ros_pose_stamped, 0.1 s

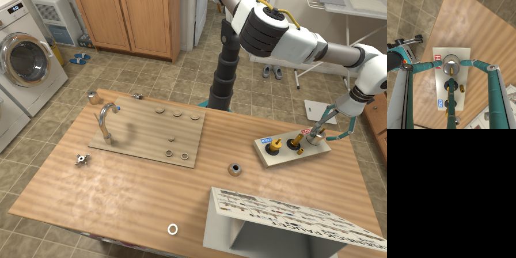R 633 -58 87, -1 -2 -100, 68 -73 1, 56, tips 0 -34 199, 29 17 199, -30 17 199. Base. Camera 699 -757 698, -47 36 -81, 55 83 5
pose: {position: {x: 0.6333, y: -0.0581, z: 0.0867}, orientation: {x: 0.931, y: 0.364, z: -0.007, w: 0.008}}
gripper: {position: 0.0559}
thumb: {thumb_x: 0.0000, thumb_y: -0.0344, thumb_z: 0.1992}
index: {index_x: 0.0295, index_y: 0.0172, index_z: 0.1995}
middle: {middle_x: -0.0298, middle_y: 0.0172, middle_z: 0.1994}
base: {forward: 0.0000, left: 0.0000, turn_left: 0.000}

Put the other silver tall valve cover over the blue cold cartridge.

pose: {position: {x: 0.6208, y: -0.0609, z: 0.1264}, orientation: {x: 0.931, y: 0.364, z: -0.004, w: 0.004}}
gripper: {position: 0.0577}
thumb: {thumb_x: 0.0000, thumb_y: -0.0349, thumb_z: 0.1992}
index: {index_x: 0.0303, index_y: 0.0181, index_z: 0.1995}
middle: {middle_x: -0.0300, middle_y: 0.0173, middle_z: 0.1994}
